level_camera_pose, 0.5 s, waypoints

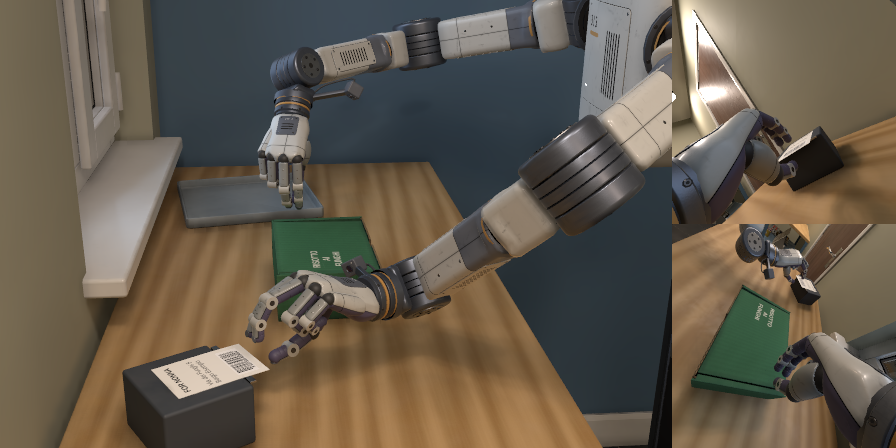R -70 459 1367, 0 100 -1, -17 -1 -99, 6, tips 15 36 124, 24 58 125, 6 57 125, -10 40 66, -22 39 59. L -83 492 925, -68 56 -47, 46 83 31, 30, tips 15 -24 124, 23 -68 125, 6 -70 125, -10 -41 66, -21 -39 59. Base. Camera 579, 0 35 94, 100 0 0
R482615592500600499483499401006t500500500i500500500m500500500r500500500l500500500 L479623481432556453546583531030t500500500i500500500m500500500r500500500l500500500 B500500500

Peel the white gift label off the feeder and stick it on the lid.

Rt500501500i499499499r500500499l501500500 L474625477429550451542586529014t500492500i500511500m500508500l500500499
